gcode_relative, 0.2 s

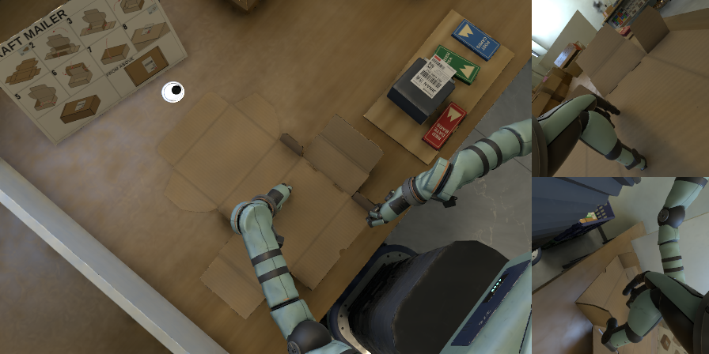R 344 -85 96, 38 -2 -93, 7 100 0, 29, tips 13 11 90, 13 68 91, 6 37 62. L 539 42 13, 0 0 -100, -8 100 0, 52, tips 13 5 104, 13 -83 105, 5 -36 63. Base. Camera 413 255 1422, 13 -17 -98, -77 -64 0

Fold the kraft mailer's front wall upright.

T1 G91 G1 X1.4 Y-0.4 Z-4.0 A-0.2 B-0.2 C0.0 S28.2
T2 G91 G1 X0.0 Y0.0 Z0.0 A0.0 B0.0 C0.0 S37.1
